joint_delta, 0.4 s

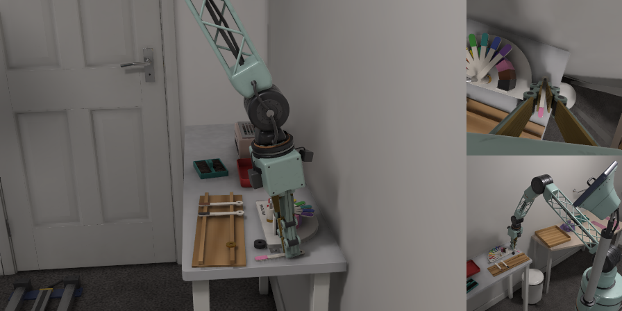R joints -4 58 94 3 18 -9, 922 71 27, 17 3 -99, 17 -99 0, 10. Torso joints 220. Base. Camera 723 -995 649, 6 93 -35, 100 -8 -2

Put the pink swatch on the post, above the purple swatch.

R503486492537535353497 B500500500
